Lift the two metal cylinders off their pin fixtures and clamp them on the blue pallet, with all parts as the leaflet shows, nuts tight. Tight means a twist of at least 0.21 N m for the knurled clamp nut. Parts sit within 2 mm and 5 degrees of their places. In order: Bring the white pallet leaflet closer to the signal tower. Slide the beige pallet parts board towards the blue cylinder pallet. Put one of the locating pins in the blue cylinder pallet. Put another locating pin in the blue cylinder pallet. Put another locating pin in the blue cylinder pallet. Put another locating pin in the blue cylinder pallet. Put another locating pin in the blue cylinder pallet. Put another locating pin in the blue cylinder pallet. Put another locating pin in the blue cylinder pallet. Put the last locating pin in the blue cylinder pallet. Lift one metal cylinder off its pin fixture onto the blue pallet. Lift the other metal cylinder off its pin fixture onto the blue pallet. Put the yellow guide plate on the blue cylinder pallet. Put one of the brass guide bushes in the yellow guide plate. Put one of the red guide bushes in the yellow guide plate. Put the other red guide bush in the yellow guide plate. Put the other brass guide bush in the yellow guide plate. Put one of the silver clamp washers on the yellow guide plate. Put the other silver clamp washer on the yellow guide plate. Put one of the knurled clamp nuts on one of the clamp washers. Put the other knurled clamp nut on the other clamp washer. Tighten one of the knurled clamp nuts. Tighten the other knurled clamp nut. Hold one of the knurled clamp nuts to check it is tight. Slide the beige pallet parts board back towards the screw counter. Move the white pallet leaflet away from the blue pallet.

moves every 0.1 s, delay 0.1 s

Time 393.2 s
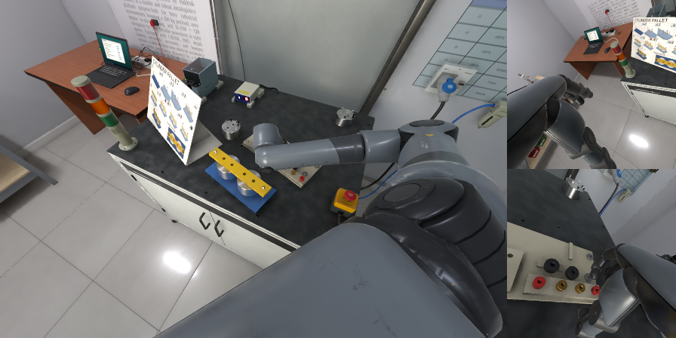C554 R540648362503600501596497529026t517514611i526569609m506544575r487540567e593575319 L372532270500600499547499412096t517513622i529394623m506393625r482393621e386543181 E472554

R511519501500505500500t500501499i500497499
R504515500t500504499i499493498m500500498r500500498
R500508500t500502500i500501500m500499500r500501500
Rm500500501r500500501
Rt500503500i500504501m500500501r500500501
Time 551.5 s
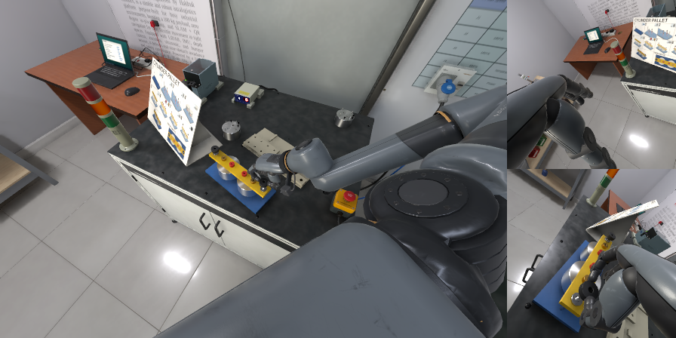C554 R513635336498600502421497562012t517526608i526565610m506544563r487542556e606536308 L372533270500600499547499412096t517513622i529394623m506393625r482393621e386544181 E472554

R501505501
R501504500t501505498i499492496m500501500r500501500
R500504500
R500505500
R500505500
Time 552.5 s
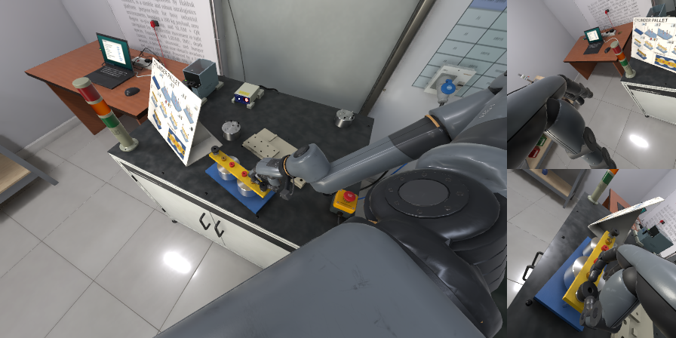C554 R513640336498600502421497562012t517526608i526565610m506545563r486543556e605539311 L372533270500600499547499412096t517513622i529394623m506393625r482393621e386544181 E472554

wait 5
Rt501504499
R500499499t501502499i500496498
Rt500499500i500501500
R500499499
R500497499t500498500i500502500
R500494500t500497500i500503500m500500501
R500490500t500492501i501509500m500499505r500499504
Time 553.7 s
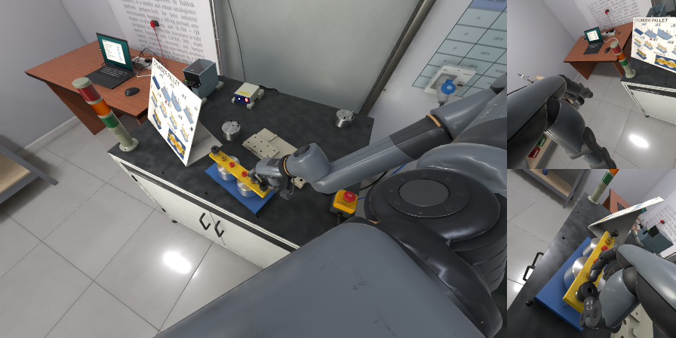C554 R513639336498600502421497562014t517525608i526566610m506545563r486543556e605539310 L372533270500600499547499412096t517513622i529394623m506393625r482393621e386544181 E472554

R500484500t501494500m500500506r500499505
R500481500m500500506r500499505
R500486499i500501499m500500506r500499505
Rm500500505r500499505
Rm500500504r500499504
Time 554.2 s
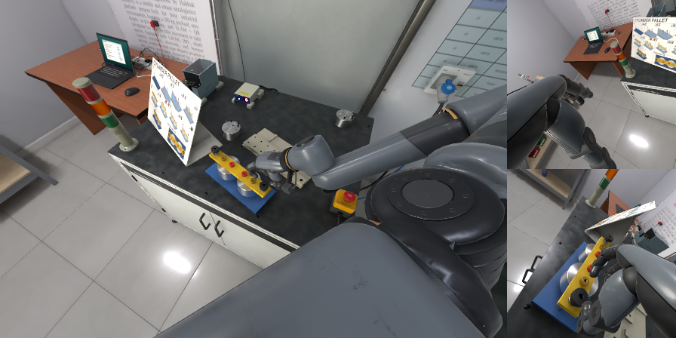C554 R513632336498600502421497562024t518518608i526574609m506544572r487541563e607535307 L372533270500600499547499412096t517513622i529394623m506393625r482393621e386544181 E472554

Rm500500502
hold
hold
Rt503502501i500503502m500500501
Rt524515504i501518507m500499515r500499507
Rt544536497i504545503m500529545r500508533
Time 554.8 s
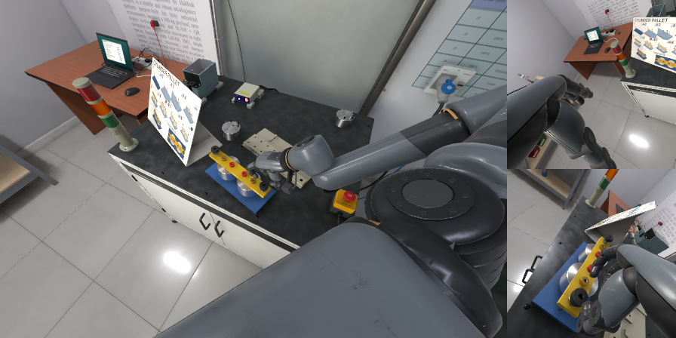C554 R513632336498600502421497562024t518518608i526574609m506544575r487541566e607534306 L372533270500600499547499412096t517513622i529394623m506393625r482393621e386544181 E472554

Rt547555483i506556492m500581543r497549552
Rt525564468i505548482m500602514r492593531
Rt497555467m500578486r491595498
Ri501511490r494560477
Rt493511493i500500501m500507494
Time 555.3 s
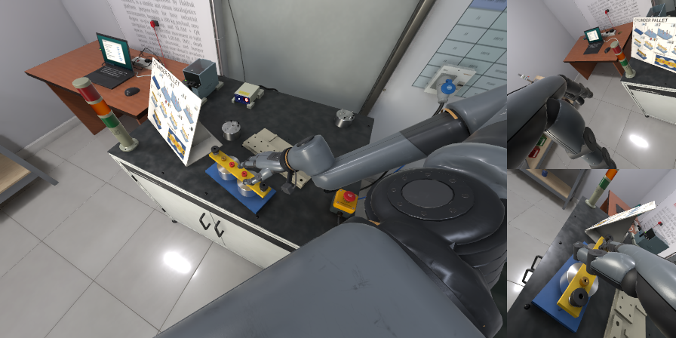C554 R513632336498600502421497562034t572589583i533639601m506639614r480623614e607535306 L372533270500600499547499412096t517513622i529394623m506393625r482393621e386544181 E472554

Rt495496504i497478519m500479513r500497502
Rt494480512i494445530m500432515r504457521
Rt484467512i492423524m500404483r508412506
Rt473457505i493428507m500423456r507410468
Rt470460496m500463455r504441452
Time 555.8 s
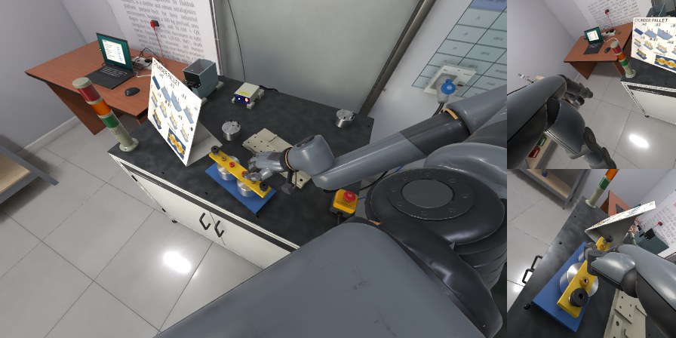C554 R513632336498600502421497562000t555585585i528593627m506580622r483598619e607535306 L372533270500600499547499412096t517513622i529394623m506393625r482393621e386544181 E472554

Rt479475494r501481464
Rm500499492r500497488
Rt489495494i500505502r500499494
R502496502502501502500t490496496i501508503r500500495
R506489505506503506500t490495495
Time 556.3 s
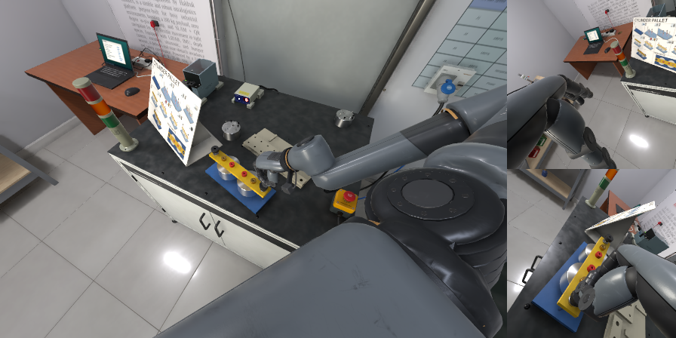C554 R513632336498600502421497562000t535549586i523538620m506544575r487540570e607534306 L372533270500600499547499412096t517513622i529394623m506393625r482393621e386544181 E472554

R510490508508505510500t490495496
R514498510508505511500t490497494
R516508510508504510500t495498497i500506503
R511513506506503507500t498499498i500501501
R504514502503502505500
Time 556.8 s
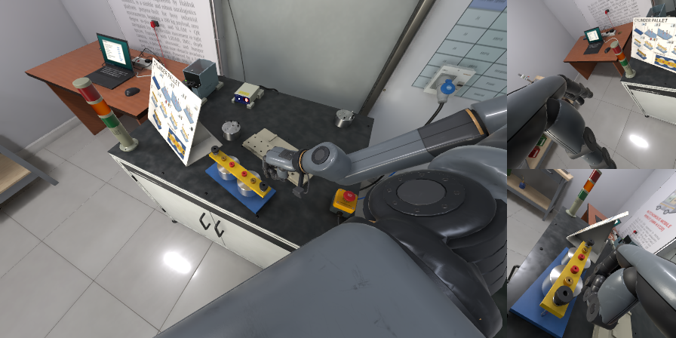C554 R518629341483597517428476565000t525544581i524547624m506544575r487540567e609532301 L372533270500600499547499412096t517513622i529394623m506393625r482393621e386544182 E472554

R500508500502501503500t499500499i500499500
hold
Rt499501499i500499500
hold
R500501500e501503497
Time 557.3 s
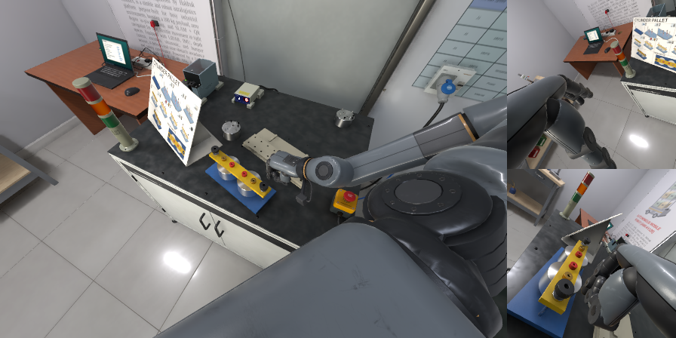C554 R519633341479595521430470565000t524543581i524547624m506544575r487540567e609534303 L372533270500600499547499412096t517513622i529394623m506393625r482393621e386544181 E472554

R500508501t500501500
R500513497
R501511485
R499508474
R489503476
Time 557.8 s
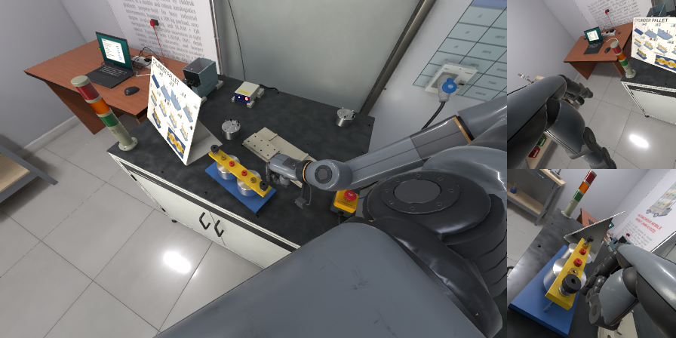C554 R519636338479596521430470565000t524544581i523547624m506544575r487540567e608535304 L372531270500600499547499412096t517513622i529394623m506393625r482393621e386543181 E472554

R477501481
R474500499i500503501
R478500514i500505502
R492500525500500500500i501506502
R508500528i501507503
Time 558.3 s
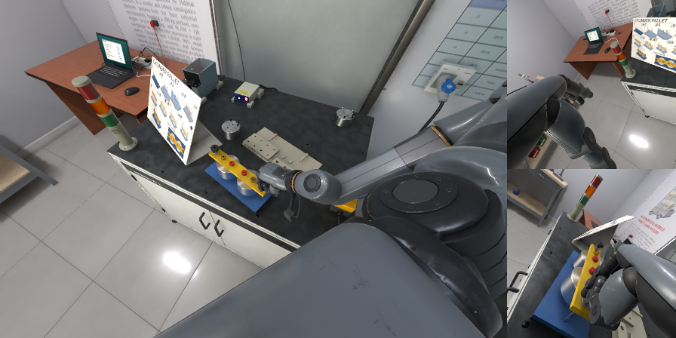C554 R511637334479596520430471565000t523544581i523542622m506544575r487540566e606541311 L372531270500600499547499412096t517513622i529394623m506393625r482393621e386543182 E472554

R523501520i500503501
R527501503i500503501
R521500486i500498499 L503499499
R508499475
R490499474 L498500497
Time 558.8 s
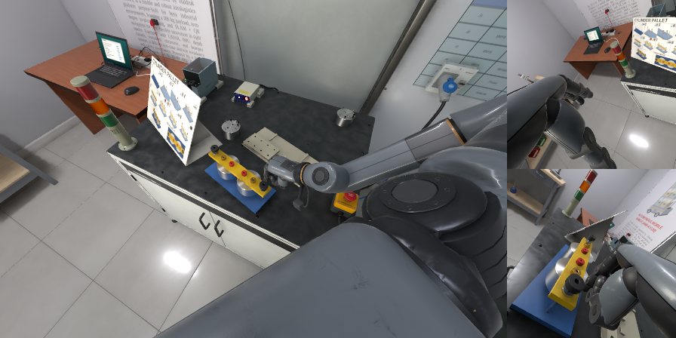C554 R518637338479595521431470566000t524544581i524554626m506544575r487540566e608536304 L372531270500600499547499412096t517513622i529394623m506393625r482393621e385543181 E472554

R475499479i500498499
R472499498
R475500514i500502501
R490500526 L498501503
R507500528i500502501
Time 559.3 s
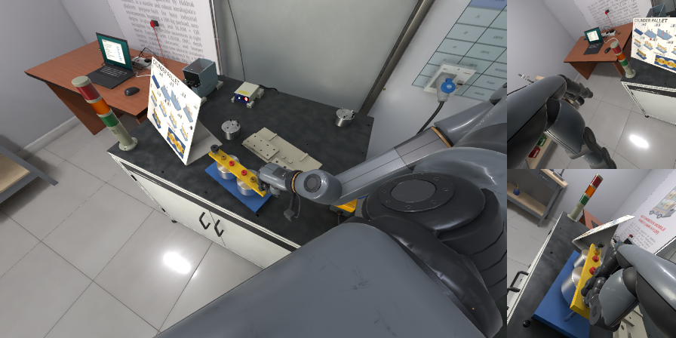C554 R511637334479596520430471565000t523543581i523545623m506544575r487540566e606542310 L372531270500600499547499412096t517513622i529394623m506393625r482393621e386543182 E472554

R522501518i500501500
R527501501i500498499 L504499500
R522500485
R509499475i500497499 L501499498
R490499475i500498500
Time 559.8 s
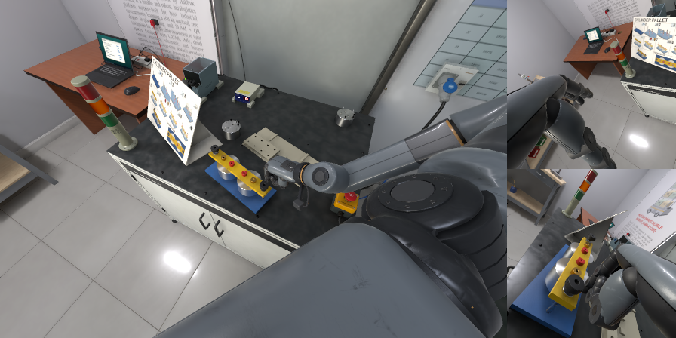C554 R519637338479596521431470566000t524544581i524549624m506544575r487540566e608537304 L372531270500600499547499412096t517513622i529394623m506393625r482393621e386543181 E472554

R476499481
R472500499i500501500e490514519
R477500515 L497501500
R492500525i500504502
R509501527 L502500502
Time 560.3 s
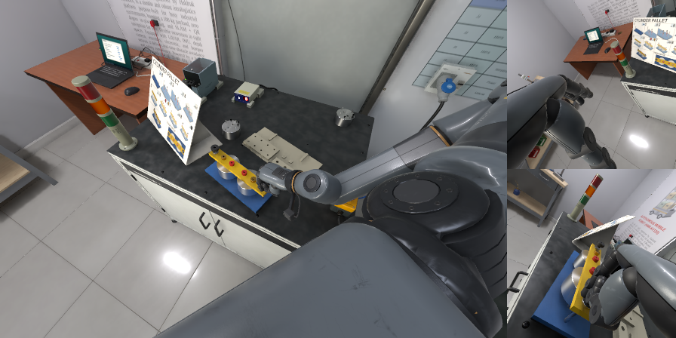C554 R511637334479596520430471565000t524544581i523542621m506544575r487540566e606541311 L372531270500600499547499412096t517513622i529394623m506393625r482393621e386543182 E472554

R523501518i500502501 L503499502
R527501502
R521500486i500496499 L502499500
R509499475
R490499474 L499500497
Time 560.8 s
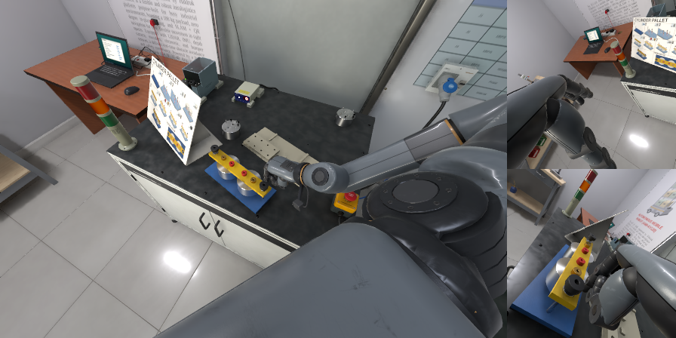C554 R518637339479595521431470566000t524544581i524553626m506544575r487540566e608537305 L372531270500600499547499412096t517513622i529394623m506393625r482393621e386543181 E472554

R475499478i500495498
R473499498i500499500
R477500514i500502501 L497501500
R491501525i500504502
R509501528i500505502 L502500504
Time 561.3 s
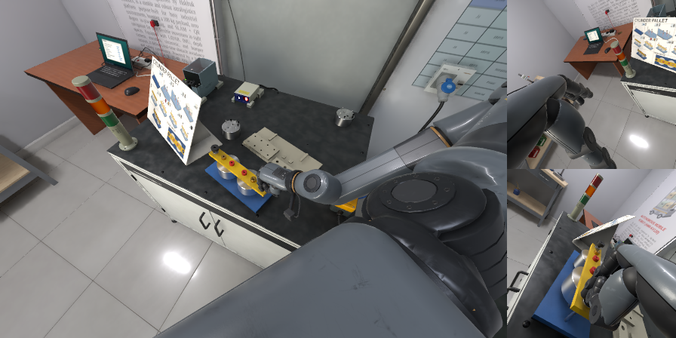C554 R511637334479596520430471565000t523544581i523542622m506544575r487540566e606542311 L372531270500600499547499412096t517513622i529394623m506393625r482393621e386543182 E472554

R525501521i500501500
R531501508
R522501500
R508500499
Ri500501500
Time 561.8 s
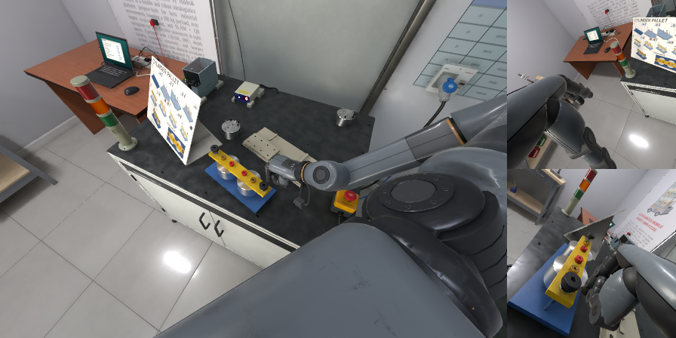C554 R519638341479596520430470565000t523544581i523547624m506544575r487540566e607537305 L372531270500600499547499412096t517513622i529394623m506393625r482393621e385543181 E472554

R498500502
R498500498
R498499485
R496499474
R486499475
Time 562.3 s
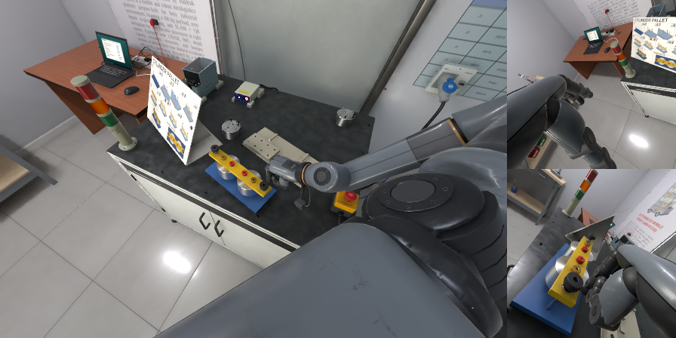C554 R519637339479596520430471565000t523543581i523547624m506544575r487540566e608537304 L372531270500600499547499412096t517513622i529394623m506393625r482393621e386543181 E472554

R473499479
R470499500i500502501 L494502497
R475500518i500503501e489511517
R492501528i500503501
R511501527i500505502
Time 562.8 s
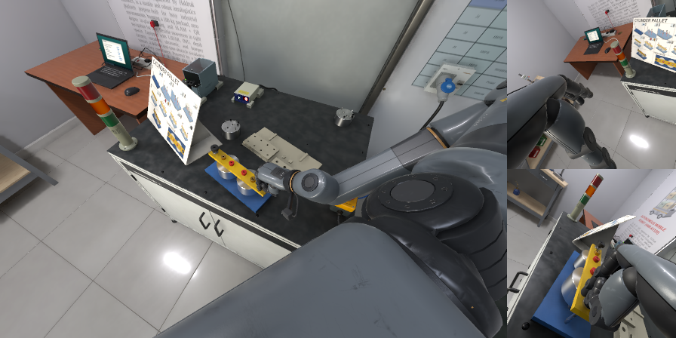C554 R510638335479596520430471565000t523543581i523544623m506544575r487540566e606543312 L372532270500600499547499412096t517513622i529394623m506393625r482393621e386543182 E472554

R524501512i500501500 L505498502
R527500496i500501500 L505497499
R517498482i500499500
R503499475 L498501498
R485499476 L497502499
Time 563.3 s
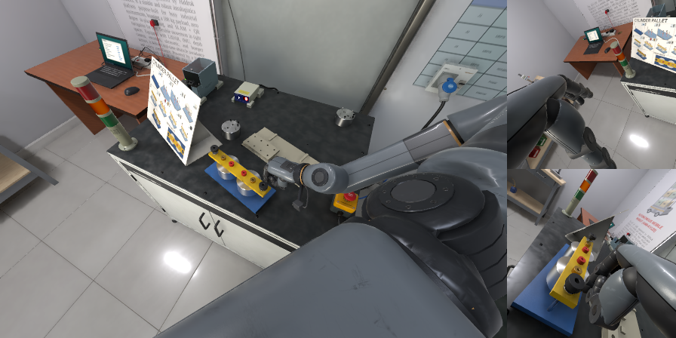C554 R518638339479595521431470566000t524544581i524551625m506544575r487540566e607538305 L372531270500600499547499412096t517513622i529394623m506393625r482393621e385543181 E472554

R471499480i500497499 L497501498
R468499500i500502501
R470499513 L496501499
R482500515i500505502
R494501507i500502501
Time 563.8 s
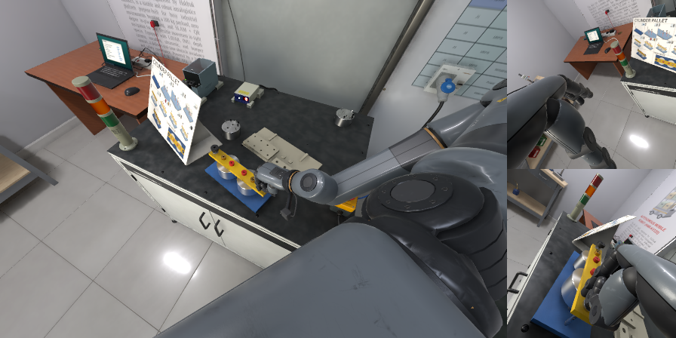C554 R509638335479596521430471565000t523543581i523545623m506544575r487540566e605544312 L372532270500600499547499412096t517513622i529394623m506393625r482393621e386543182 E472554

L503499502
R502499498
R501498498
R499494500
R497489502
